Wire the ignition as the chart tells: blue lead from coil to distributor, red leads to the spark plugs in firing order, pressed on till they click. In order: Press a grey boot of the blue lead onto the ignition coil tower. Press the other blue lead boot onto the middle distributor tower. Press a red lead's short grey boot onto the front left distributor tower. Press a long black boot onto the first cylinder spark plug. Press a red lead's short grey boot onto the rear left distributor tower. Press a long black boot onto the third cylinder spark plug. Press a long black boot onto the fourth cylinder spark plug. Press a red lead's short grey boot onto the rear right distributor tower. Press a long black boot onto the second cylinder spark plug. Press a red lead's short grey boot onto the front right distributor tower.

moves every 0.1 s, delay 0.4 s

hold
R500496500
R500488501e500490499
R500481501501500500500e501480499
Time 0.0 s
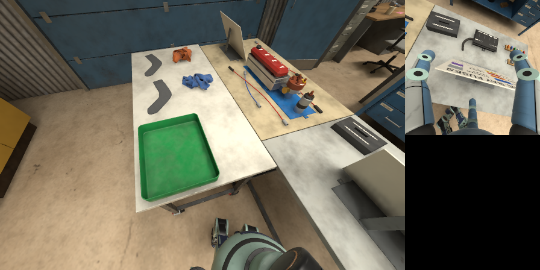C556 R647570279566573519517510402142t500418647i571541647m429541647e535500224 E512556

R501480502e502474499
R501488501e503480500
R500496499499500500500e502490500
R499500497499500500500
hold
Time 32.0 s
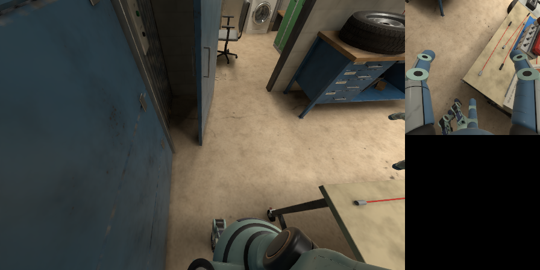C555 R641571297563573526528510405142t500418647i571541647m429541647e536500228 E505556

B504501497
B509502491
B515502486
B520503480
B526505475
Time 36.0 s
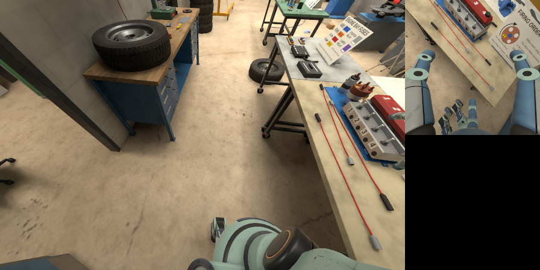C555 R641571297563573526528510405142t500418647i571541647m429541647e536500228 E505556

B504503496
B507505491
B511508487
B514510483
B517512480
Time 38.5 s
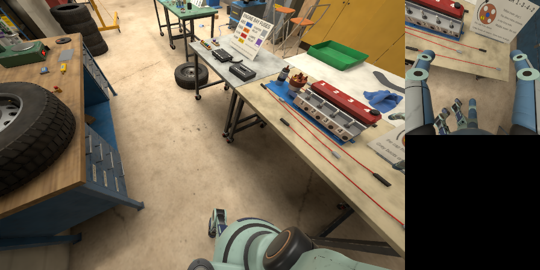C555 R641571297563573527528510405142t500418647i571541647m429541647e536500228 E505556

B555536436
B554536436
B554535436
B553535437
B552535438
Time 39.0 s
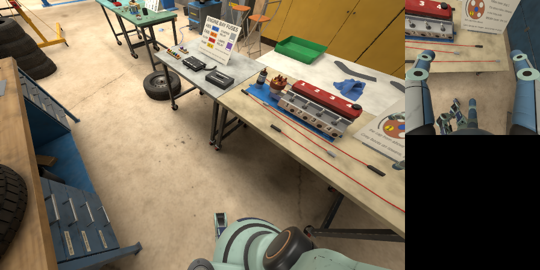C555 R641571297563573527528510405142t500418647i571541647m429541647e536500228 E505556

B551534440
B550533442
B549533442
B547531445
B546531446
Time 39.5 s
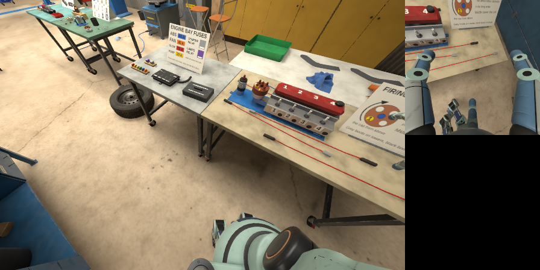C555 R641571297563573527528510405142t500418647i571541647m429541647e536500228 E505556

B543529449
B540528452
B538526454
B536525457
B534523460
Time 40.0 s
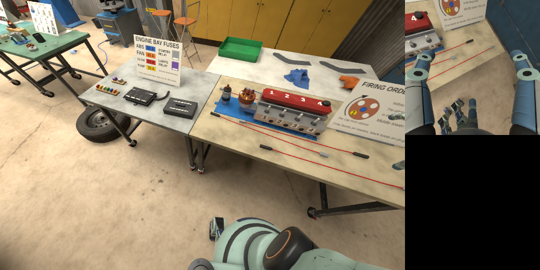C555 R641571297563573526528510405142t500418647i571541647m429541647e536500228 E505556

B530521464
B527519467
B524517471
B522516474
B519514477
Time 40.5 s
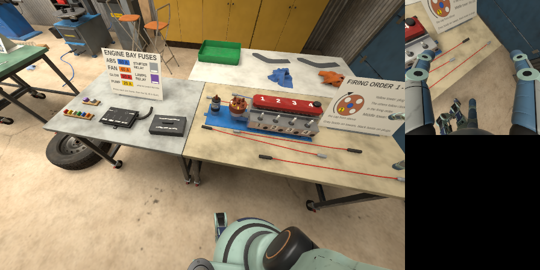C555 R641571297563573526528510405142t500418647i571541647m429541647e536500228 E505556

B516511481
B512509486
B509507489
B506504493
B502502497
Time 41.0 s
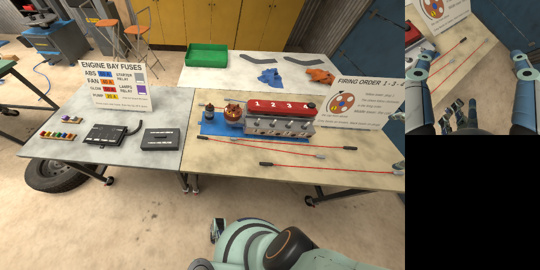C555 R641571297563573526528510405142t500418647i571541647m429541647e536500228 E505556

hold
hold
hold
hold
hold
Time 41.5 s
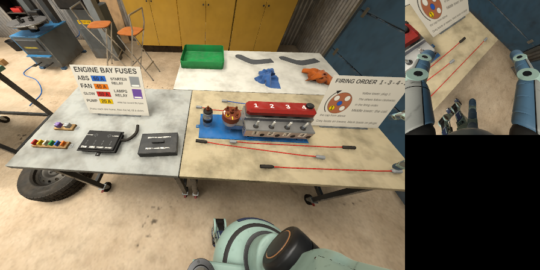C555 R641571297563573526528510405142t500418647i571541647m429541647e536500228 E505556

B506502500
B519506500
B534510499
B546513499
B551515499
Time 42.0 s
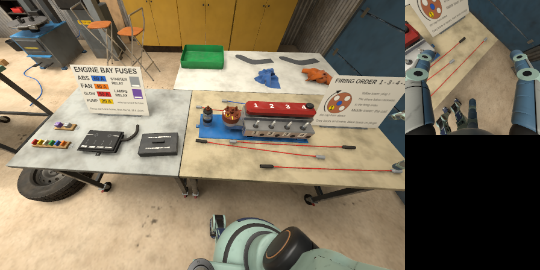C555 R641571297563573527528511405142t500418647i571541647m429541647e536500229 E505556

B551515499
B544514499
B531510500
B517505500
hold
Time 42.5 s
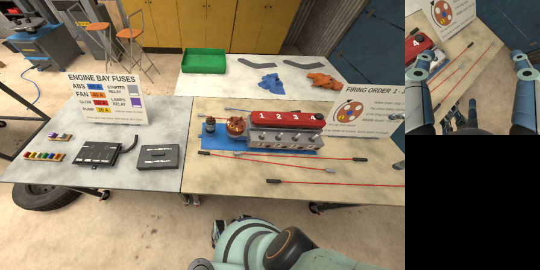C555 R641571297563573526528510405142t500418647i571541647m429541647e536500228 E505556

hold
hold
hold
hold
hold
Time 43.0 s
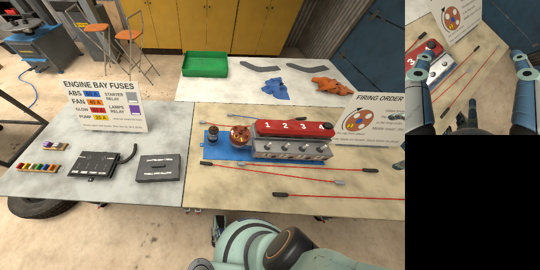C555 R641571297563573526528510405142t500418647i571541647m429541647e536500229 E505556

hold
R503505509499500502500t500505500i495497500m505497500
R506510521498501505500t500512500i490494500m510494500
R508516531498502507500i490494500m510494500
R507519537498502509500t500509499i491495499m509495499
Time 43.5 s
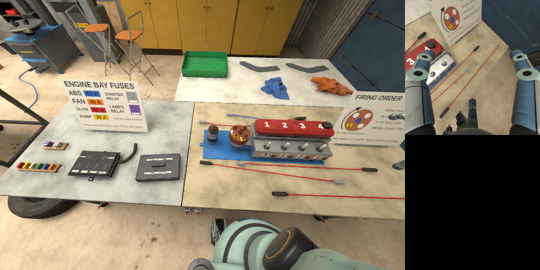C555 R641571297563573526528510405142t500418647i571541647m429541647e536500229 E505556

R503521542497501510500t500506500i491495500m509495500
R499523545497502510500t500506500i490495500m510495500
R495524546497502510500t500506500i490494500m510494500
R490523546498502510500t500507500i490494500m510494500
R485522544499502510500t500508500i490494500m510494500
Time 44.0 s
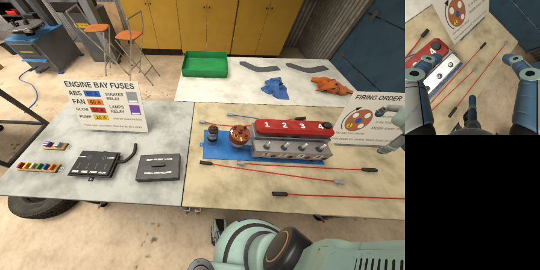C555 R644580314553582521524509403116t500433647i557533647m443533647e552500243 E505556

R480521543499502510500t500508500i490494500m510494500
R476519541499502510500t500508500i490494500m510494500
R473519540499503510500t500508500i490494500m510494500
R470518539499503510500t500509500i495498500m505498500
R468518538500502510500t500511500i495497500m505497500
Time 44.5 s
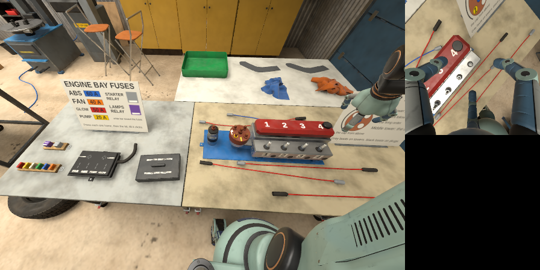C555 R637593338537592514518508402086t500444647i542524647m458524647e566506263 E505556

R466518536500502510500t500512500
R465517534500502510500t500503500i495497499m505497499
R464517532500502510500t500512497i482489494m518489494
R463518532500503510500t500505499i494497499m506497499
R463518531500503509500t500515496i487492495m513492495
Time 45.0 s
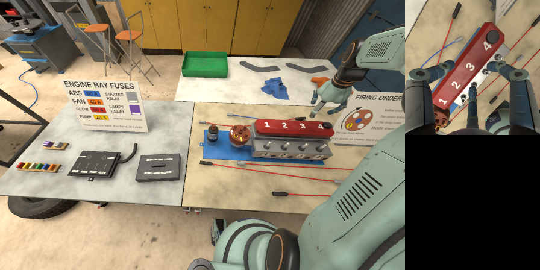C555 R619603360520597511511509401061t500459647i532519647m468519647e569515279 E505556

R463519530501502509500t500498502i510506503m490506503
R463521528501502509500t500496502
R462522527500503510500
R462524525500503510500
R463525524500503509500
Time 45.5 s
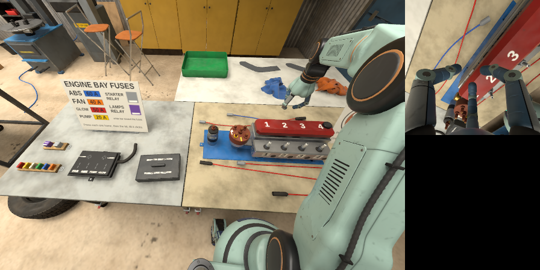C555 R598613377503600509504509401034t500471644i520511643m480511643e568525293 E505556

R462527523500503510500
R463528521501503510500
R464529520501503510500
R463531519500503509500
R464532518500503509500
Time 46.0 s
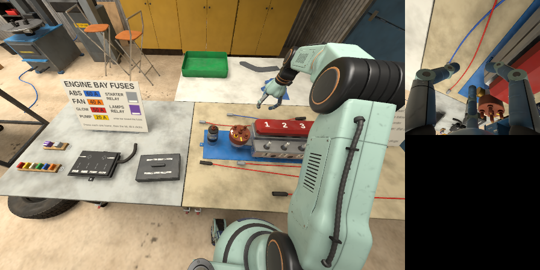C555 R577627391486599508497508400055t500464647i531518647m469518647e566538305 E505556

R465531517501503509500
R469528514501503509500
R473525512500503508500
R479520510500502506500
R484515507501501504500
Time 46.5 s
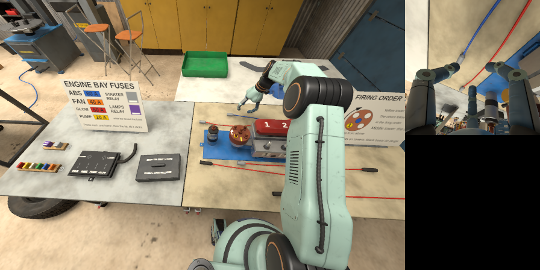C555 R556644401470595509490507401056t500464647i531518647m469518647e562553315 E505556

R491509504501501503500
R497503501
hold
hold
hold
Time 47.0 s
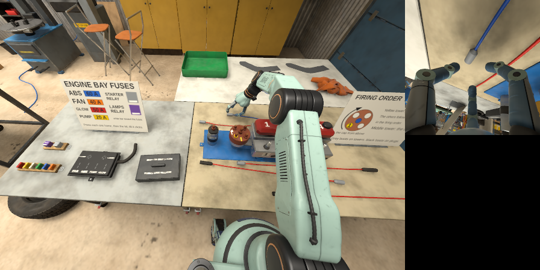C555 R545654406461591511486505401056t500464647i531518647m469518647e559563320 E505556

Ri491495502m509495502
Ri492495503m508495503
Ri491495502m509495502
Ri488493499m512493499
Ri487492498m513492498
Ri489494498m511494498
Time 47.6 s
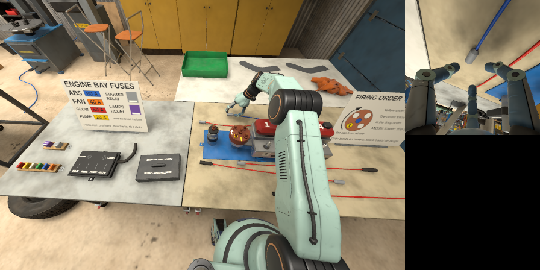C555 R545654406460591511485505401048t500464647i526515649m474515649e559563320 E505556

Ri493496498m507496498
hold
hold
E491500
E467500
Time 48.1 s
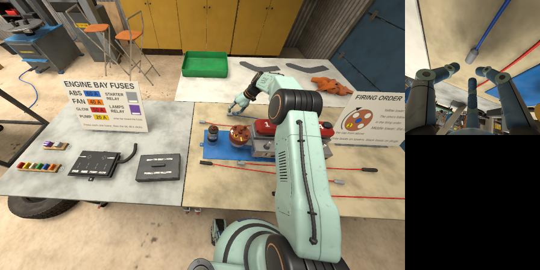C555 R545654406460591511485505401025t500464647i512507647m488507647e559563320 E505556

E437499
E416498
E414498
E435498
hold
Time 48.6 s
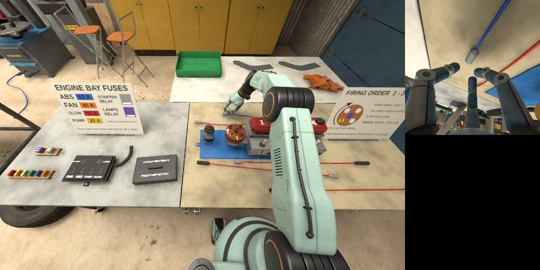C555 R524654410460591506497505400023t500464647i510506647m490506647e549563326 E499555

hold
hold
hold
hold
hold
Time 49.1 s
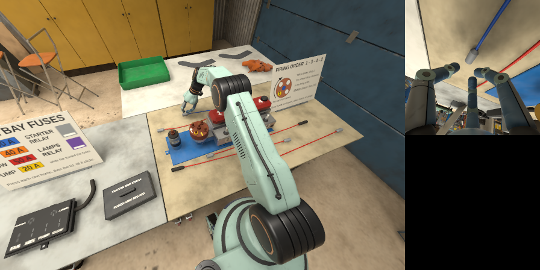C555 R467654410460591493528505404023t500464647i510506647m490506647e517563338 E480555

R500503500
R502515501500498500500
R504526503500496500500
R504526503
R501520502
R499513502
R499509501
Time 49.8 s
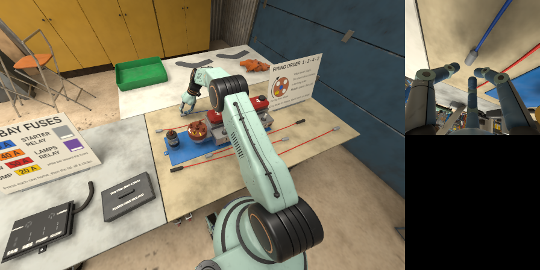C555 R467658410460591492531505405023t500464647i510506647m490506647e516568340 E480555

hold
R500502500i503501502
Ri506503504
Ri509504505
Rt500510500i504501504m509495495
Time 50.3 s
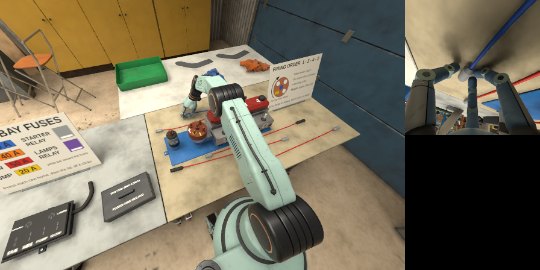C555 R467666411460591492532505405021t500464647i507505645m490506647e516573341 E480555

Rt500514502i501500502m512493492
Rt500522496i497497499
Rt500524492i489493491
Rt500527489i489492492
Rt500524490i490491492m511490491
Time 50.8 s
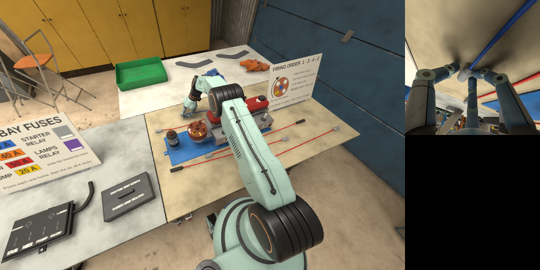C555 R467666411460591492532506405015t500469647i507505646m493504645e516573341 E480555

Rm512488489
Rt500521491i491488492
hold
Ri491489493
Rm512487490
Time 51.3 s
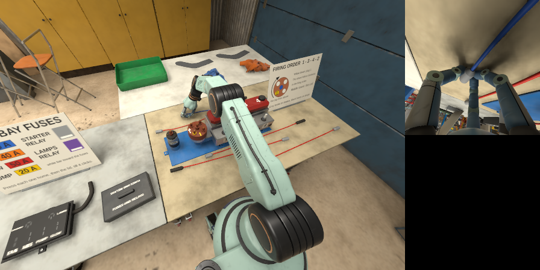C555 R467666411460591492532506405012t500477648i506507646m495507644e516573341 E480555

hold
hold
R499490499
R497478498500498500500
R489469496503495500500
R480469493506492501500
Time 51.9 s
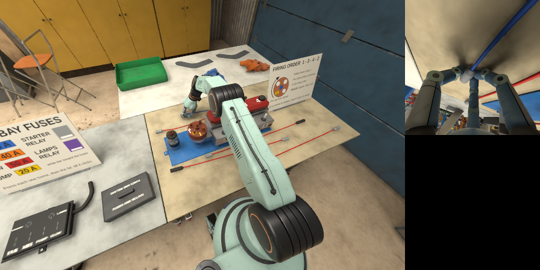C555 R467666411460591492532506405012t500476648i506507646m495507643e516573341 E480555

R472475491508489501500
R467481489510487502500
R466484489511486502500
R467483488511485502500
R469483487511485502500
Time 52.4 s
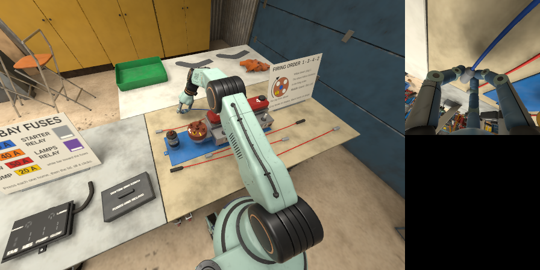C555 R459652409460591495543514411012t500477648i507507646m495507643e512562336 E480555

R472482486511486502500
R476480486512486502500
R480479487512486502500
R486476487511486502500
R491474486511486501500
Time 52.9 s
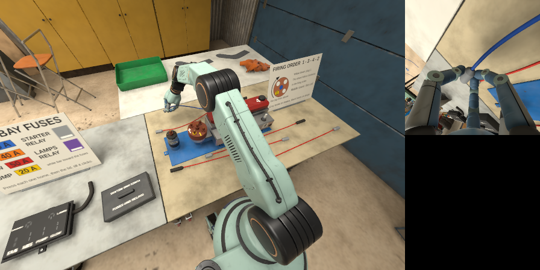C555 R441643402457590502564533431012t500477648i507507646m495507644e505553329 E480555

R497471485511486501500
R503470485511486500500
R508468485512485500500
R511470485512486500500
R514469484512487500500
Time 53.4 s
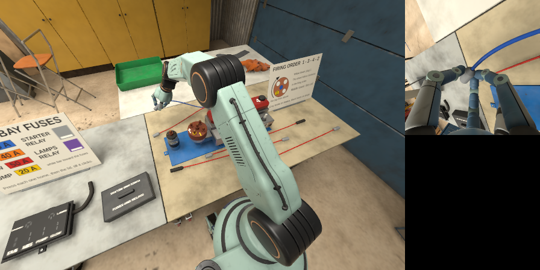C555 R434629395453588510578547459012t500477648i507508646m495507643e505539320 E480555

R517469482513487500500
R519470481514488499500
R519473480514489498500
R519478479515491498500
R519482478516492498500
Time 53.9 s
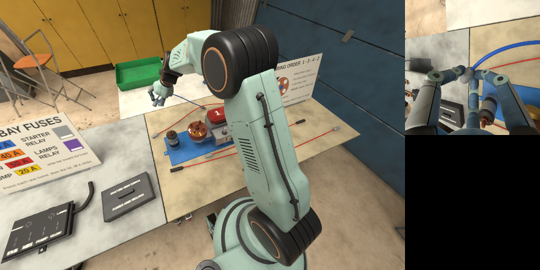C555 R441612386449584518585552493012t500477648i507508646m495507643e514522307 E480555

R517490476517495498500
R513498476517499498500
R511506475517503496500
R509512475517506495500
R507515475516507496500
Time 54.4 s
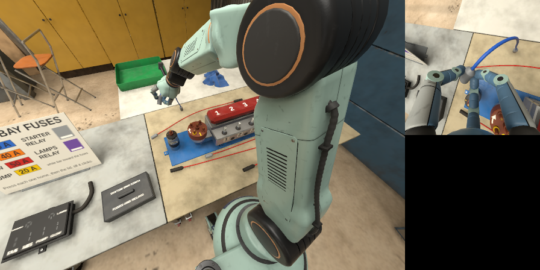C555 R452601373449577538586546524012t500477648i507508646m495507643e524508289 E480555

R506516476515508496500
R505517476514509495500
R503516476513511495500
R502515475511512494500
R502514474510512493500
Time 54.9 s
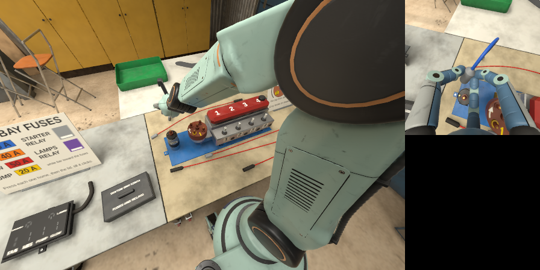C555 R456606361459566563591532526012t500477648i507508646m495507643e527504277 E480555

R502512475510512493500
R501510475509513493500
R500508477508512494500
R500507480507510494500
R501505484505508495500
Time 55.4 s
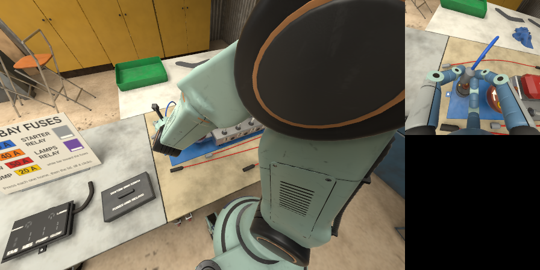C555 R459613347482554582598516511012t500477648i507508646m495507643e515507276 E480555

R501503487504506496500
R500502493503504498500
R500501498
hold
R500500500
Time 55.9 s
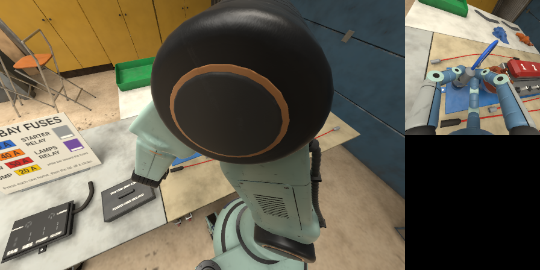C555 R461616337502544590600506495012t500477648i507508646m495507643e502512273 E480555

hold
hold
hold
R500502511502502500500
R499505521504504500500
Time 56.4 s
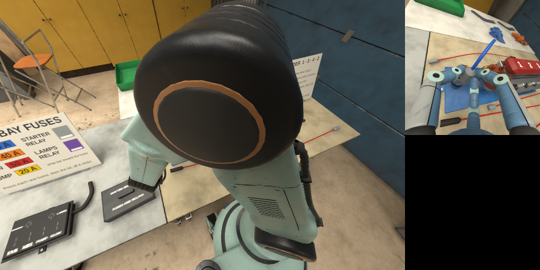C555 R460616337503543590600506494012t500477648i507508646m495507643e500513273 E480555

R499508526504505500500
R500508525504505500500
R500508516503503500500
R500508505502502500500
R500508499501502500500
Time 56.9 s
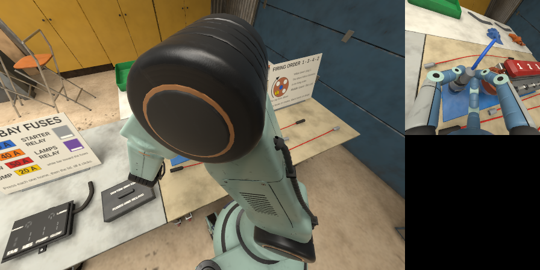C555 R460618344508540591599506489012t500477648i507508646m495507643e496516277 E480555

R499508499500502500500
R499509500500502500500
R500510500500502500500
R500510499
R500509500
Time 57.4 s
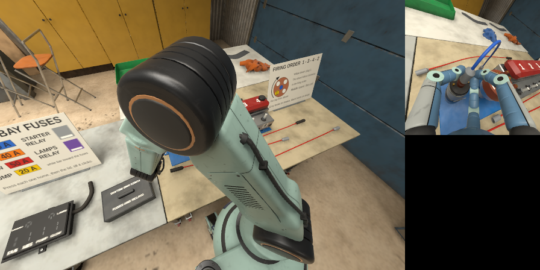C555 R460622348513537592599506484012t500477648i507508646m496507643e490521281 E480555

R502509500499494499500
R503509501499487499500
R504507501500484499500
R504506501499486499500
R502506500499497499500
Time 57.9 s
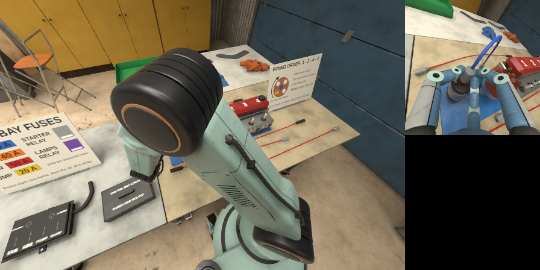C555 R460626348511536593599506486012t500477648i509507646m499507642e488523282 E480555

R499506499499509499500
R498506499499515499500
R498506499498514499500
R500505500499503499500i485490491m506487493
R503505500499491499500
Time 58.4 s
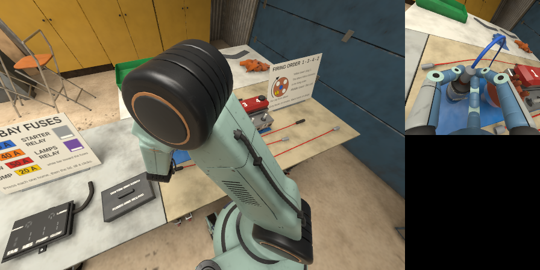C555 R460627349501536593600507496012t500476648i510506647m500506642e489523283 E480555

R503505500499492499500t500520491m505486493
R502505500499497499500
hold
hold
R501500499
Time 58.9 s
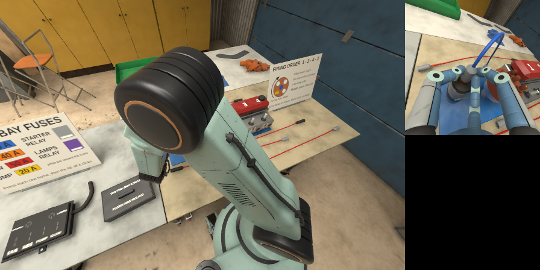C555 R460627348504536593600507493013t500476648i512506647m501506641e488524283 E480555

R500497499
R500497499
hold
hold
Rt500485499i503501499m486508505
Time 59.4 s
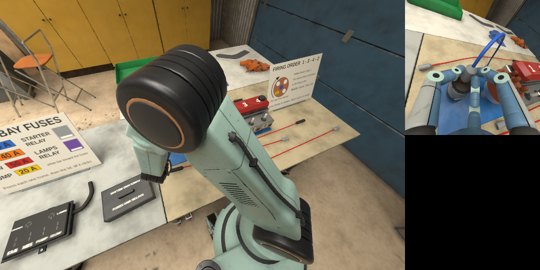C555 R460627348504537593600506494012t500476648i511506647m500507641e489523282 E480555

Rt500486498i504501499m486509506
Rt500488497i506502499m486509506
Rt500488499i505501499m496504502
Rt500495501i502500500m502499499
Rt500499502i498499501
Ri497499501m503498499
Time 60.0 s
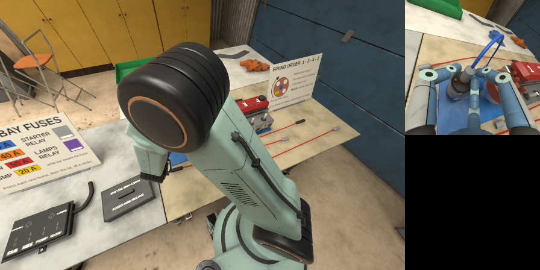C555 R460626348504537593600506494030t500464646i513508646m488514647e489522282 E480555

hold
Ri498499500
Ri498499500
Rt500501500i497498499
Ri496497499
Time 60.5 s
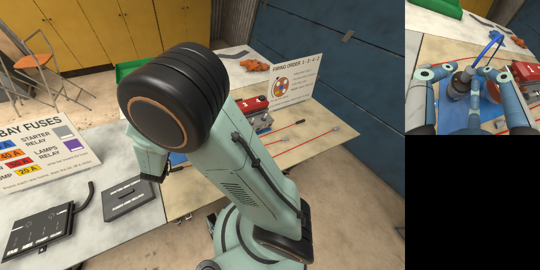C555 R460626348504537593600506494030t500461648i513508647m490513646e490522282 E480555

R501500499i495497498
R503496491500501500500i495496498
R504490482500502500500
R501484480500506500500i501500500m500499500
R496481483500511500500t500501500i503502501m499497500
R488480490500515500500t500502499i504503501m499496500
R482480497500517500500m498496501
R480482503499517500500
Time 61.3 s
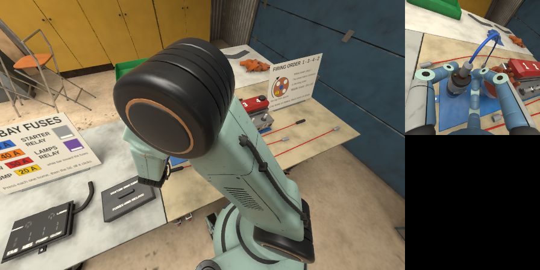C555 R461622342508536593599506489026t500462648i508504645m490512646e491519278 E480555

R479482507498517501500m499498501
R480484512498517501500m500499500
R481487517498517501500
R484492521497517501500
R487496524497517501500
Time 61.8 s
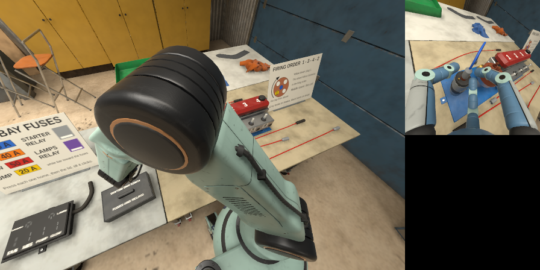C555 R453612340535538585591506460026t500464647i512507646m488508647e487522276 E480555

R491501528498517502500
R495506530498516502500
R501512532497516502500
R506518533497516502500
R510524533497516502500
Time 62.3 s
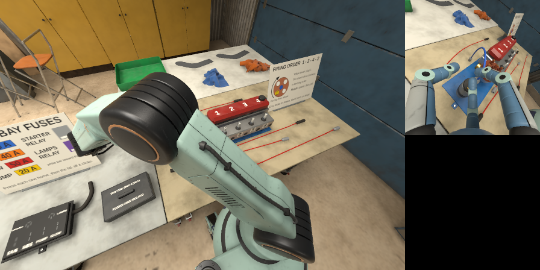C555 R446608351560544567572505431026t500464647i512507646m488507647e478535285 E480555

R514529533497516502500
R519533533498516503500
R521535531498515503500
R524536529498514503500
R525536525498512503500
